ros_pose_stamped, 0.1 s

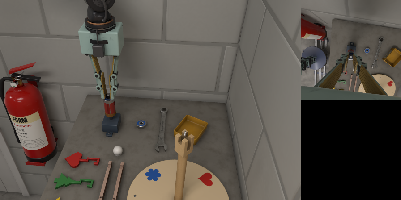R 691 398 167, 0 0 -100, 100 2 0, 18. Base. Camera 924 -375 756, -9 78 -62, 99 11 0
pose: {position: {x: 0.6910, y: 0.3983, z: 0.1671}, orientation: {x: 0.701, y: 0.714, z: -0.002, w: 0.001}}
gripper: {position: 0.0180}
base: {forward: 0.0000, left: 0.0000, turn_left: 0.000}

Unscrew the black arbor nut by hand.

pose: {position: {x: 0.6910, y: 0.3983, z: 0.1671}, orientation: {x: 0.566, y: 0.824, z: 0.001, w: -0.002}}
gripper: {position: 0.0093}
base: {forward: 0.0001, left: -0.0002, turn_left: 0.000}
